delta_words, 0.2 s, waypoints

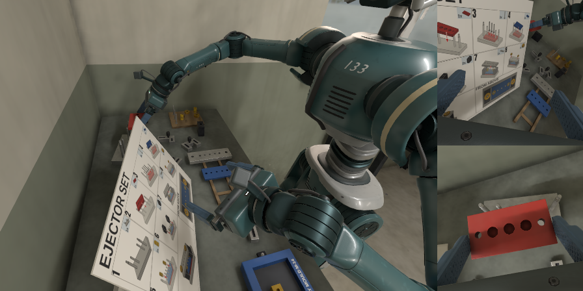R -259 417 724, -58 81 -14, -24 0 97, 104. L 15 331 318, -61 40 68, 63 -28 73, 110. Base. Camera 1424, 4 58 81, 100 -7 0

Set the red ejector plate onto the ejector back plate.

R left 11 down 19 away 7 cw 6 close 10 L right 1 B500500500
